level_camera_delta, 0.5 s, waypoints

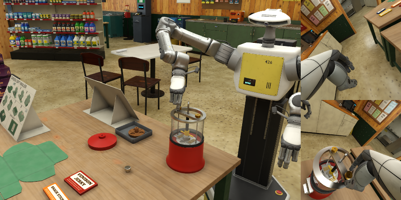R 139 499 1165, 0 100 0, -26 0 -96, 19, tips 14 26 134, 16 75 135, 7 47 80, -11 44 71. L 513 589 833, 0 100 0, 50 0 87, 30, tips 15 -27 134, 25 -73 135, 7 -74 135, -11 -44 71. Base. Camera 794, 0 37 93, 100 0 0

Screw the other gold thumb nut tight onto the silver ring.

R500500500500500500489t501509499i501490499m500500500r500500500 L500500500500500500501t500501499i501501500m500500500r500500500 B500500500
